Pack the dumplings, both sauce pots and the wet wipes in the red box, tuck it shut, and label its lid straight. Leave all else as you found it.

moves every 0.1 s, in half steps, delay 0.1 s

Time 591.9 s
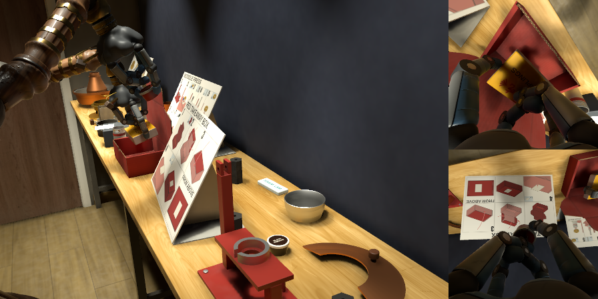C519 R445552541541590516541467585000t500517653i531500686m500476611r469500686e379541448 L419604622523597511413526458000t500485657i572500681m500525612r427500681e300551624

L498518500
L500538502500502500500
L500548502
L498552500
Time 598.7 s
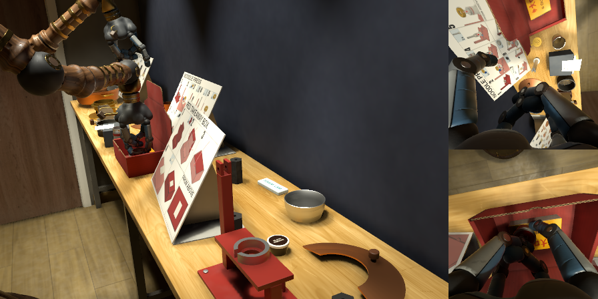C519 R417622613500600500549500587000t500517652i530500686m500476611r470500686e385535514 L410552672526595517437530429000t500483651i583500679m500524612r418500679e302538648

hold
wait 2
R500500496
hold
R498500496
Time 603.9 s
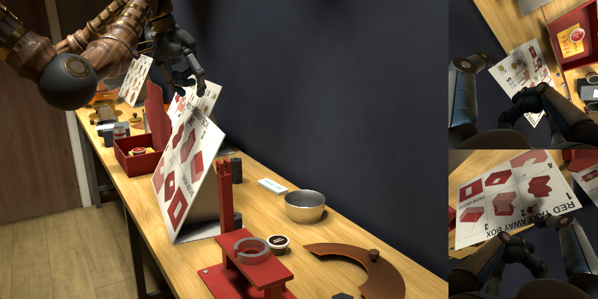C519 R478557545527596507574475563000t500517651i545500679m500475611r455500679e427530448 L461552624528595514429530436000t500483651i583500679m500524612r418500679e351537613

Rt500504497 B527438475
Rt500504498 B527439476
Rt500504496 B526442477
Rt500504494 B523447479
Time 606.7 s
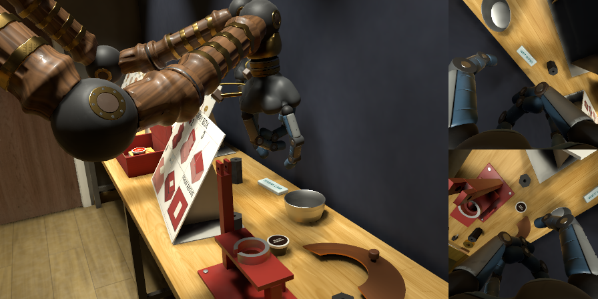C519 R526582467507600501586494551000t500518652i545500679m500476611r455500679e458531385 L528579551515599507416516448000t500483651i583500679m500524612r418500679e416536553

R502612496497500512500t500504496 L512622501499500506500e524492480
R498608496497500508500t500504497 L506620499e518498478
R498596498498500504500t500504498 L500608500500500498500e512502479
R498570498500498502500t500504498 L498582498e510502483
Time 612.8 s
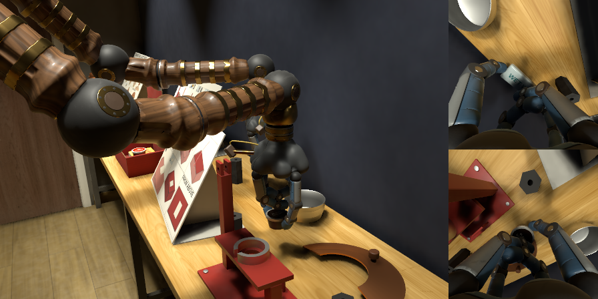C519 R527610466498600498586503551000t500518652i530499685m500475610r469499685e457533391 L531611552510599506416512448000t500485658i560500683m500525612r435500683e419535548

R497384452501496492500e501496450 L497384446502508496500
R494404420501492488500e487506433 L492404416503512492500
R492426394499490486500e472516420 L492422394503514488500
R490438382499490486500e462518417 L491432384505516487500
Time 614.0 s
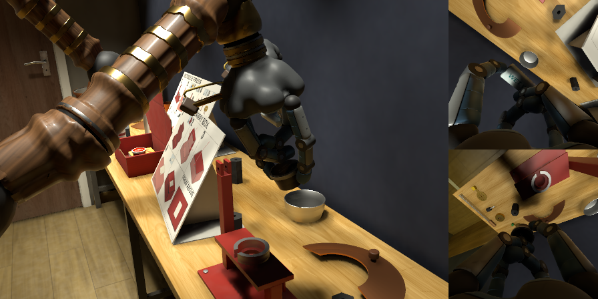C519 R524560406530595501570477567000t500518652i530500686m500476611r469500686e431540345 L528559491538592509411539476000t500485658i560500683m500525612r435500683e421538537

R494468436497494492500 L494468440503508492500
R495484468 L497482470
R497494492498500498500 L497492494
R498498502
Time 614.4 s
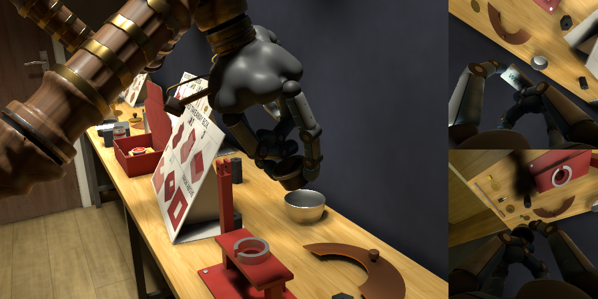C519 R523553391537593502565473571000t500518652i530499686m500476610r469500686e424540337 L527552477544589509412545483000t500485658i560500683m500525612r435500683e426536533

hold
hold
hold
hold
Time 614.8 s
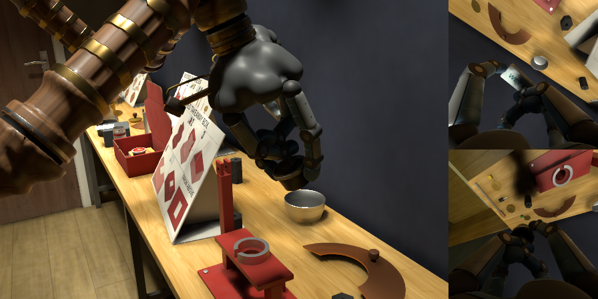C519 R523553390537593501565473571000t500518652i530500686m500476611r469500686e424540337 L527552477544589509412545483000t500485658i560500683m500525612r435500683e426536533

L496500502
hold
hold
L496498502
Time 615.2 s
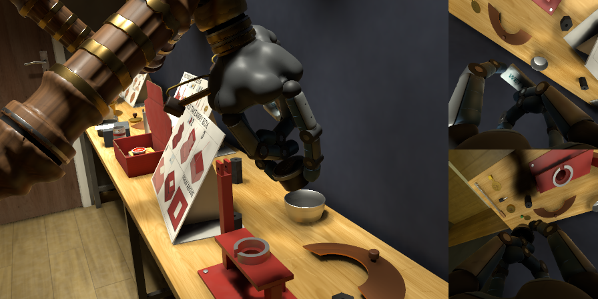C519 R523553390537593501565473571000t500518652i530500686m500476610r469500686e424540337 L527552477544589509412545483000t500485658i560500683m500525612r435500683e426536532

hold
B500501500
B498505502
B495512504
B492520506
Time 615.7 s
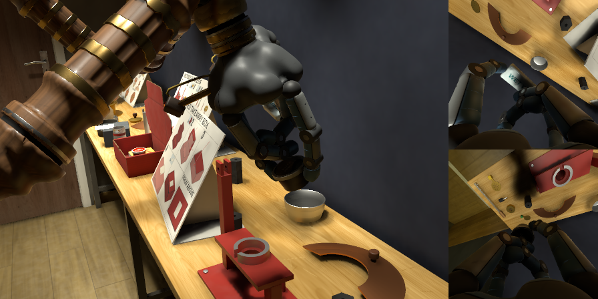C519 R523553391537593501565473571000t500518652i530500686m500476610r469500686e424540337 L527552477544589509412545483000t500485658i560500683m500525612r435500683e425536533

B489528508
B486534510
B483540512
B481545514
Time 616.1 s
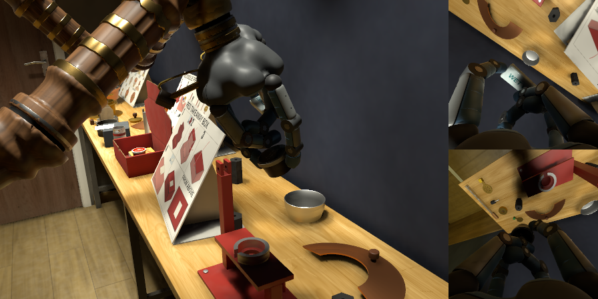C519 R518553406537593502563473573000t500518652i530500686m500476610r469500686e420540350 L519552493544589510413545481000t500485658i560500683m500525612r435500683e416537546

B479550516
B477555517
B475559518
B474561519
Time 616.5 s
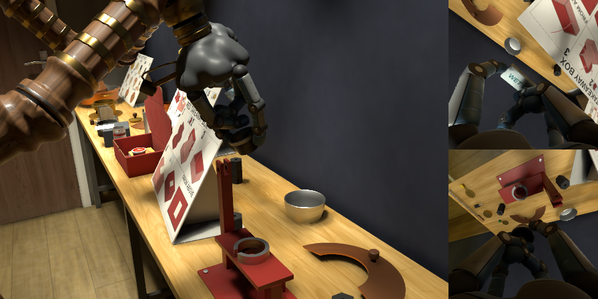C519 R506553433537593504560473576000t500517652i530500686m500475610r469500686e411540372 L504552520543589512414545477000t500485658i560500683m500525612r435500683e399536568

B473563520
B473565521
B473565520
B473565520
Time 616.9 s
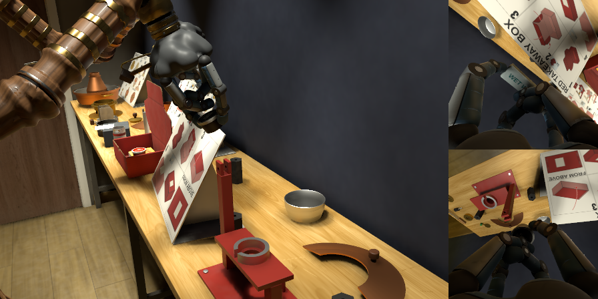C519 R490553468537593506555473579000t500518652i530500686m500476610r469500686e398540401 L482552554543589515415545472000t500485658i560500683m500525612r435500683e374536596

B473563520
B474561519
B475558518
B477555517
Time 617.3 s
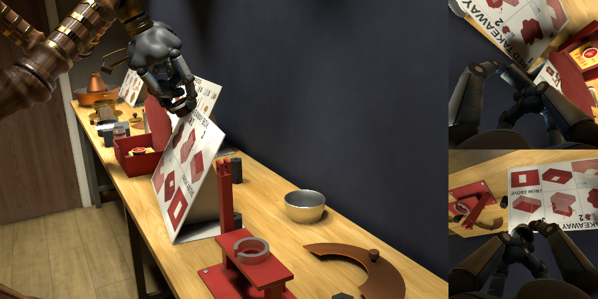C519 R471553501536593508550473582000t500518652i530500686m500475610r469500686e384540429 L458552587542589517417545467000t500485658i560500683m500525612r435500683e348536622

B479551516
B481546515
B483539513
B486533510
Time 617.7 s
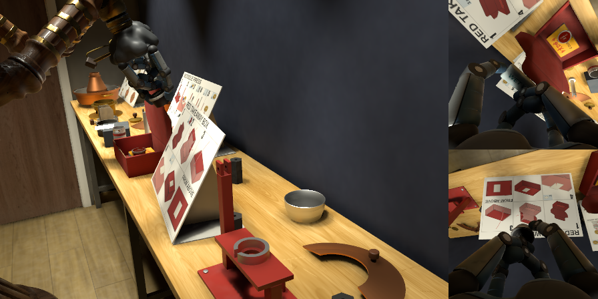C519 R456553525536593509547473584000t500518652i530500686m500476610r469500686e371540451 L439552610541589519419545463000t500485658i560500683m500525612r435500683e326536642

B489527508
L500498496 B492520506
B495512504
B498505502
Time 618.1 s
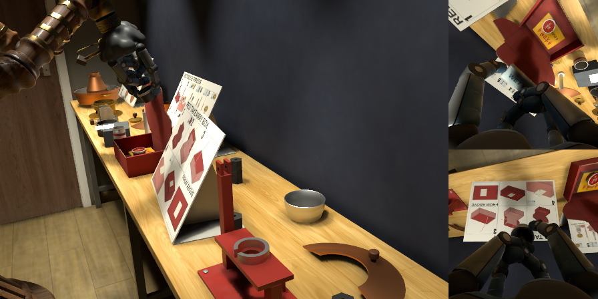C519 R444553541536593510544473586000t500518652i530500686m500476610r469500686e363540463 L425552626541589520420545461000t500485658i560500683m500525612r435500683e313536652

hold
hold
hold
hold
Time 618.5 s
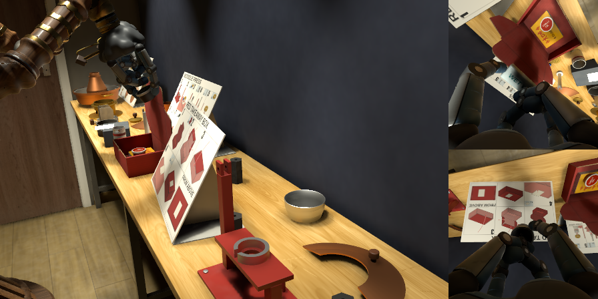C519 R444553542536593511544473586000t500518652i530500686m500476610r469500686e363540464 L424552627540589520420545460000t500485658i560500683m500525612r435500683e312536653

hold
hold
hold
hold
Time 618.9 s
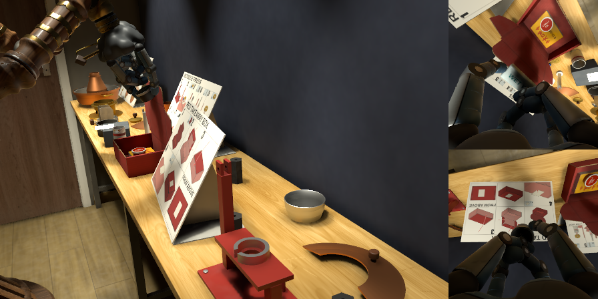C519 R444553542536593511544473586000t500518652i530500686m500476610r469500686e363540464 L424552627540589520420545460000t500485658i560500683m500525612r435500683e312536653

hold
L498526500
L498558500
L500592498
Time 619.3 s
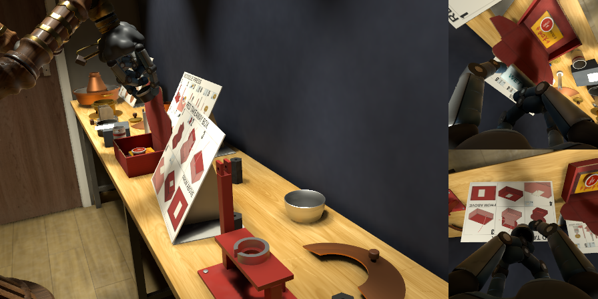C519 R444553542536593511544473586000t500518652i530500686m500476610r469500686e363540464 L424554627540589520420545460000t500485658i560500683m500525612r435500683e311537653

L502614496500502498500e462532480
L502626498e462530480
L502626498e466528477
L502624496500502498500e471524475
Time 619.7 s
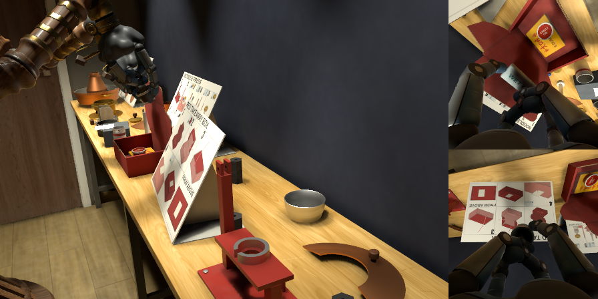C519 R444553542536593511544473586000t500518652i530500686m500476610r469500686e363540464 L425578627540589520420545461000t500485658i560500683m500525612r435500683e303544648

L502618498e480520478
L500592498e486512483
L498562498e493506489
L498530500
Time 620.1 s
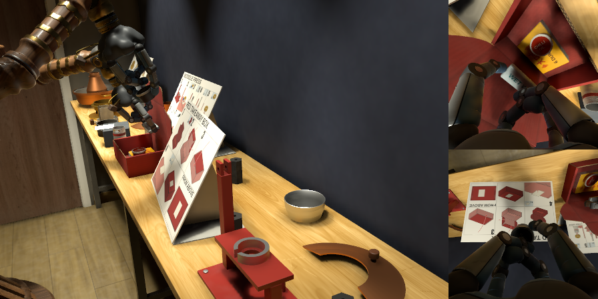C519 R444553542536593511544473586000t500518652i530500686m500475610r469500686e363540464 L426601626540589520419545461000t500485658i560500683m500525612r435500683e299548643

hold
hold
hold
hold
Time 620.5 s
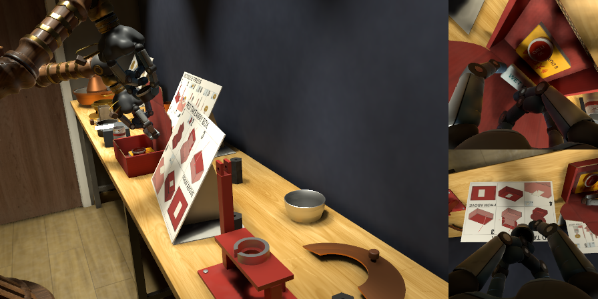C519 R444553542536593511544473586000t500518652i530500686m500476610r469500686e363540464 L427607626541589520420545461000t500485658i560500683m500525612r435500683e298549643

hold
hold
L498498502
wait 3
L494524503500502500500
L492550503
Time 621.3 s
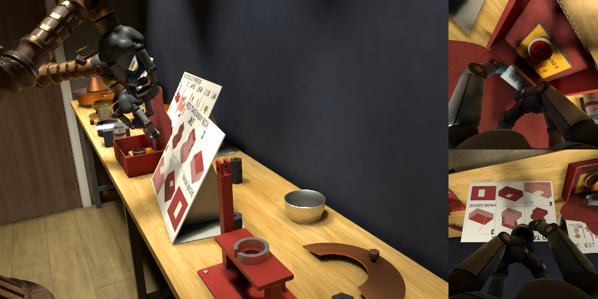C519 R444553542536593511544473586000t500518652i530500686m500476610r469500686e363540464 L427607626541589520420545461000t500485658i560500683m500525612r435500683e298549643

L492562503
L496558502
L496546500
L496532498
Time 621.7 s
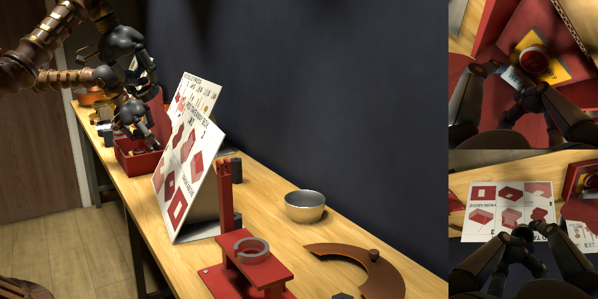C519 R444553542536593511544473586000t500518652i530500686m500476610r469500686e363540464 L426617626541589520419545462000t500485658i560500683m500525612r435500683e297550640

L496514500
hold
hold
hold
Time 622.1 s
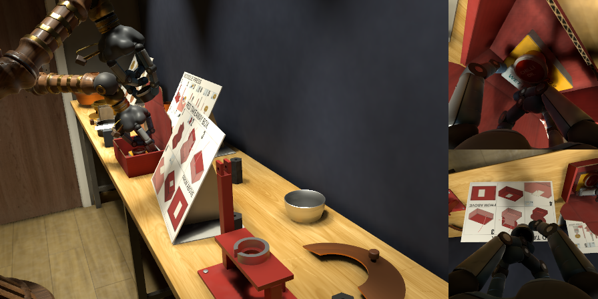C519 R444553542536593511544473586000t500518652i530500686m500476610r469500686e363540464 L426623626541589520419545462000t500485658i560500683m500525612r435500683e296550639

Li510500501r490500500
Li511500501r489500500
Li511500501r489500500
Li507500499r495500499
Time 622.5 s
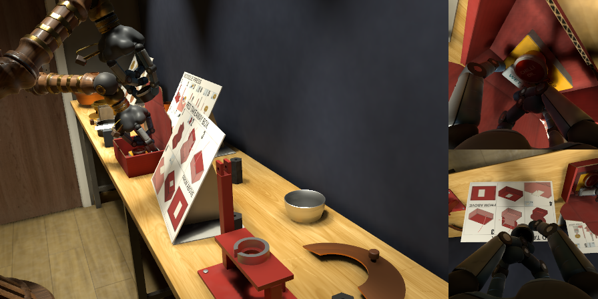C519 R444553542536593511544473586000t500518652i530500686m500476610r469500686e363540464 L426623626541589520419545462000t500485658i566500684m500525612r428500683e296550639

Li504500498r498500498
Li504500498r497500498
Li504500498r498500498
Li504500498r500500499
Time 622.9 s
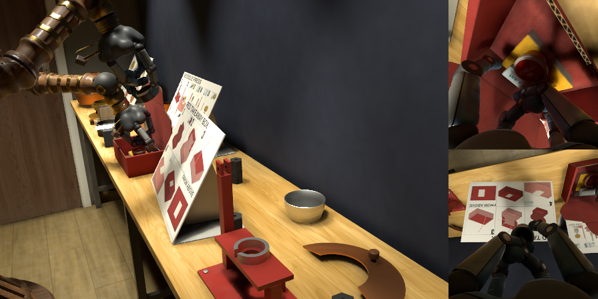C519 R444553542536593511544473586000t500518652i530500686m500476610r469500686e363540464 L426623626541589520419545462000t500485658i573500682m500525612r423500681e296550639

Lr501500499
Li500500499r502500499
Li499500499r502500499
Li498500499
L498496500
L498480500
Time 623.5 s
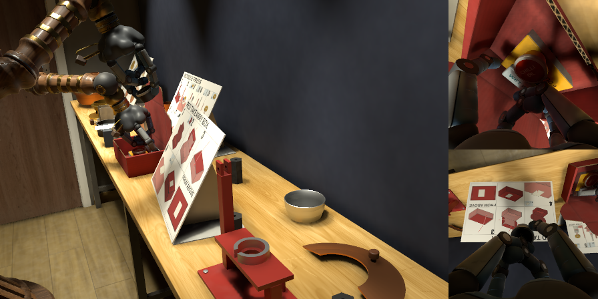C519 R444553542536593511544473586000t500518652i530500686m500475610r469500686e363540464 L426623626541589520419545462000t500485658i575500680m500525612r425500679e296550639

L496456500e505494514
L494430503500502500500e506492520
R494498505 L490416505502508502500e504492522
R486508525498500502500 L471430515507528511500
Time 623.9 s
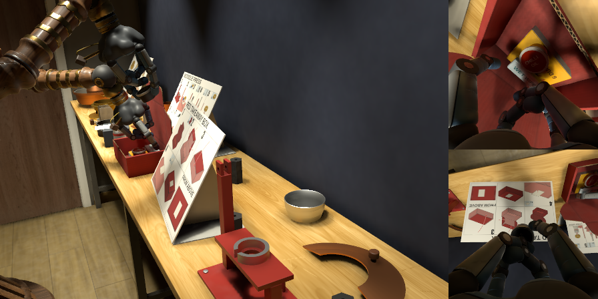C519 R444553542536593511544473586000t500518652i530500686m500476610r469500686e363540464 L426615626541589519419546463000t500485658i574500679m500525612r425500679e296550642

R477520551499500506500 L452450525512550519500
R467532578497500508500 L443464532512560523500
R461540598495500511500 L439472532510562523500
R456546609495502513500e535498569 L439474532510564521500e479484556
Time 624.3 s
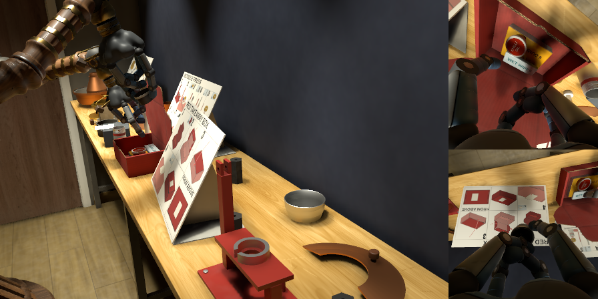C519 R441557550533594510544475586000t500518652i530500686m500476610r469500686e365541470 L419603629538591515409540488000t500485658i575500679m500525612r425500679e291550648

R454546609497502514500e533496571 L439474532510564519500e480480562
R454546609497500512500e529496573 L439474532508564519500
R454546609497500512500e526494578 L441474534506566518500
R454546607497500512500e524492582 L444474542503568514500
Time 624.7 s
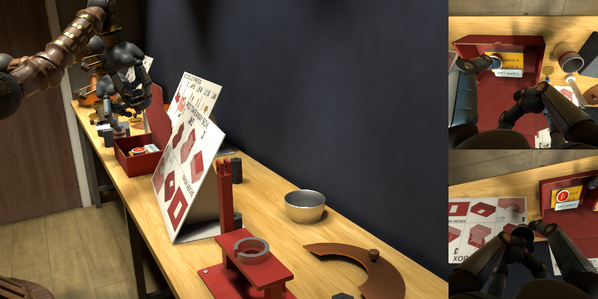C519 R432567573523597507547483586000t500518652i530500686m500476610r469500686e372541486 L406598636530595506410526535000t500485658i575500679m500525612r425500679e284547660

R454546609497500512500e522488584 L448474547499566510500
R456546609497500512500e521486586 L455476557497566506500
R456546609499500512500e519482589 L460478564496566502500
R456548609499500512500e515480589 L464478568494566499500
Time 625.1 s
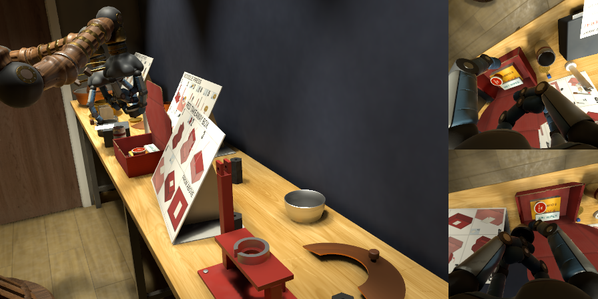C519 R422578597513599503549491587000t500518652i530500686m500476610r469500686e377538505 L394592645523597496436519575000t500485658i575500679m500525612r425500679e277540674

R458552605499500512500e509478592 L467478572491564495500
R464564588499500512500e500482580 L469480575491562493500
R473574569501500508500e492490565 L469478573491562489500
R483568536502500504500e489500535 L471478573491562487500
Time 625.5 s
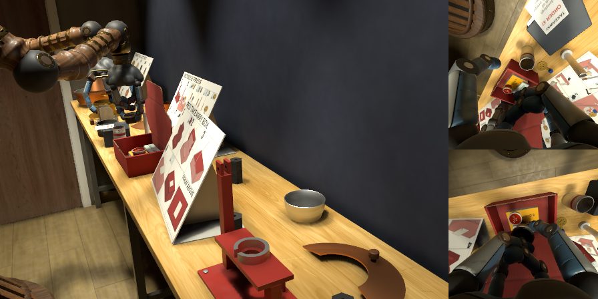C519 R411592623502600499550500587000t500517652i530500686m500475610r469500686e379534524 L386588662520596479485524596000t500485658i575500679m500525612r425500679e269532687

R495552509 L473480569492560485500
R502528496 L477482554493548487500
R501508494 L484486538495534488500
L490492519497518494500
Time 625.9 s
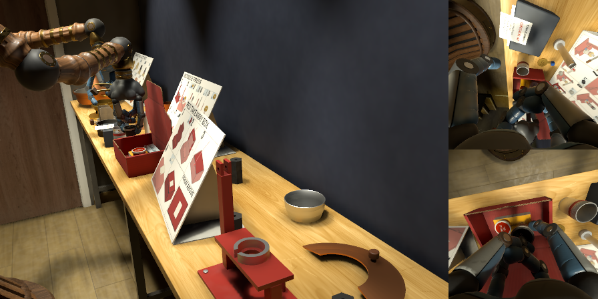C519 R409604628500600499550501587000t500518652i530500686m500476610r469500686e377534529 L381584676518592466529529591000t500485658i575500679m500525612r425500679e264524695

hold
R500498498
hold
hold
hold
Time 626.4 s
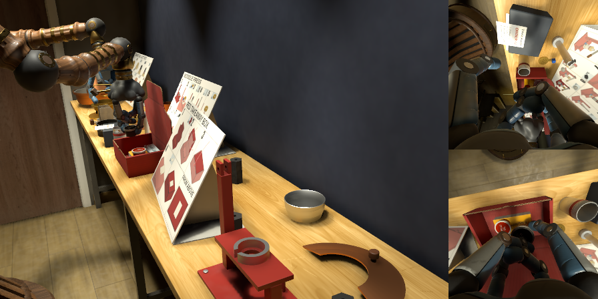C519 R409604628500600500550500587000t500517652i530500686m500475610r469500686e377535528 L379583679517591463537529588000t500485658i575500679m500525612r425500679e263523696

L500498496
L499498494
L499498494
hold
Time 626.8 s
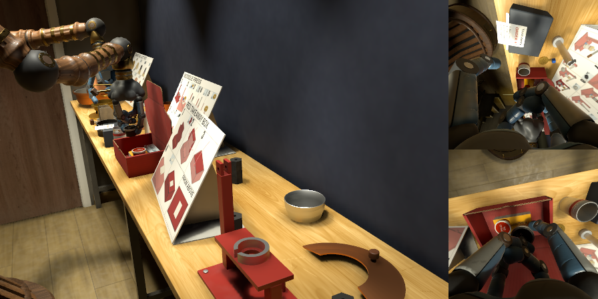C519 R409604628500600500550500587000t500518652i530500686m500476610r469500686e377535528 L380583678517591463537529588000t500485658i575500679m500525612r425500679e263523696

hold
R496500498500474500500 Lt500530517i495500500m500460560r505500500
R492502497500446500500 Lt500546521i489500499m500444567r511500499
R490504497500434500500 Li488500500r511500500
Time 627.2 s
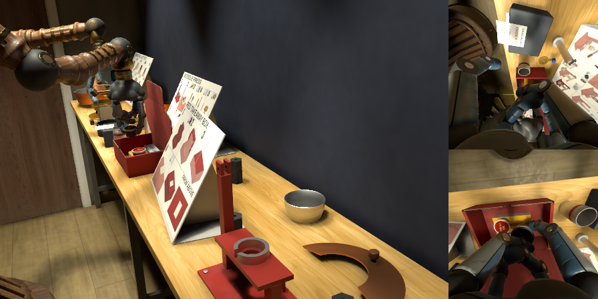C519 R409605628500600500538500593000t500518652i530500686m500475610r469500686e377534528 L380583678517591463537529588000t500504670i572500679m500519634r427500679e263523696

R490504497500430500500 Li488500500m500464524r512500500
R492504497500428500500e524478498 Li488500500r512500500
R490506497500428502500e524476498 Li488500500r512500500
R496506498500428502500e522478502 Li488500500r512500500
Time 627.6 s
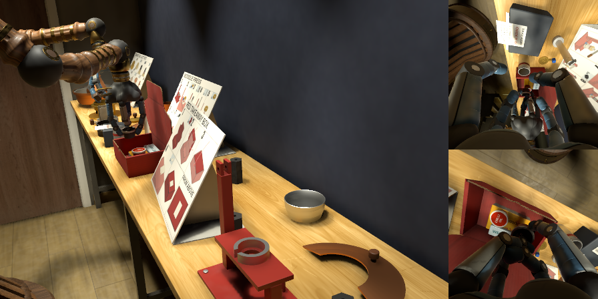C519 R407606628501600500492501600000t500518652i530500686m500476610r469500686e381532527 L380583678517591463537529588041t500531679i559500679m500471678r441500679e263523696

R500508500500428502500 Li488500500r512500500
R504508502500428500500 Li488500500r512500500
R506512501502428500500 Li488500500r513500500
R508512501502428500500 Li487500500r513500500
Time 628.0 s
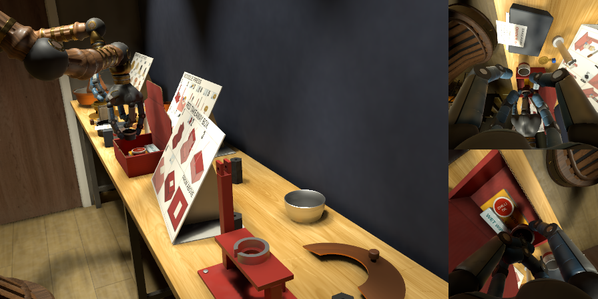C519 R407609629500600499435501576000t500518652i530500686m500475610r469500686e385527527 L380583678517591463537529588042t500531679i542500679m500470679r457500679e263523696

R508512501500430502500e519472514 Lt500498500i498500499m500503499r503500499
R508518501500434500500e518472518 Lt500493497i493500496m500510496r507500496
R508528501500444500500 Lt500501500i499500500m500499500r501500500
R506540499500468500500 Lt500499499i493500499m500503499r507500499
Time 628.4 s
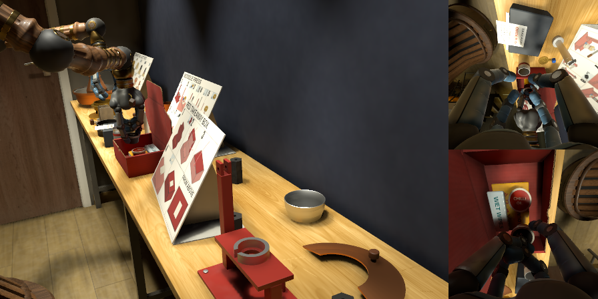C519 R409613629500600499406501534000t500518652i530500686m500476610r469500686e389522529 L380583678517591463537529588032t500527677i533500677m500475677r467500677e263523696

R502546498502490500500 Lt500496498i489500497m500507497r511500497
R498540498 Lt500492497i487500495m500511495r513500495
R500524496 Lt500504502i503500502m500493503r497500502
R500510496
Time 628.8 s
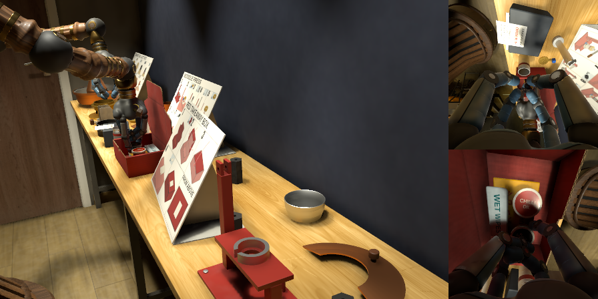C519 R410622630500600500403500525000t500518652i530500686m500476610r469500686e387523531 L380583678517591463537529588022t500523675i522500674m500481674r478500674e263523696

hold
R498500498500500500500 Lm500496501
hold
Rt500504495i505500500r495500500
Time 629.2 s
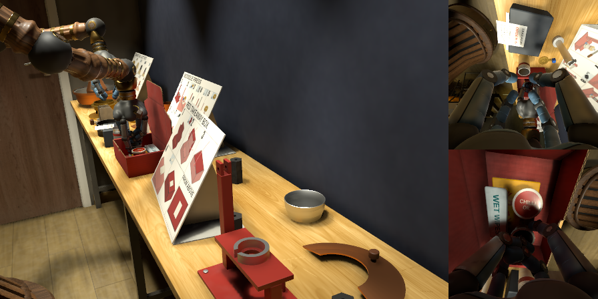C519 R410623630500600500403500525000t500518652i529499686m500476610r470500686e386524532 L380583678517591463537529588041t500531679i530500678m500470679r469500679e263523696

R500500496t500504495
Rt500504495i505501500
Ri505501500r495500500
Rt500504497r495500500
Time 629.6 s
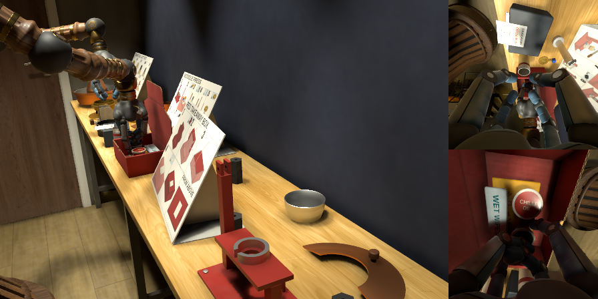C519 R410623630500600500403500525000t500518651i534500685m500475610r465500686e386524532 L380583678517591463537529588042t500531679i531500678m500469679r469500679e263523696

Ri505500500
Rt500504498i505500500r495500500
Rt500504498r495500500
Rt500503498i504500500
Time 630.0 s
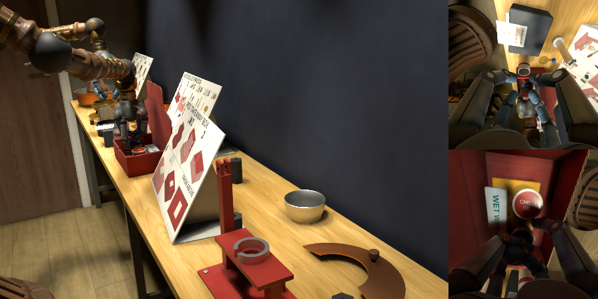C519 R410623630500600500403500525000t500517654i539500685m500475610r460500686e386524532 L380583678517591463537529588042t500531679i531500678m500469679r469500679e263523696

Rt500504496i504500499r496500499
Rt500504495i504500499r496500499
Ri504500499r496500499
Rt500504495i504500499r496500499
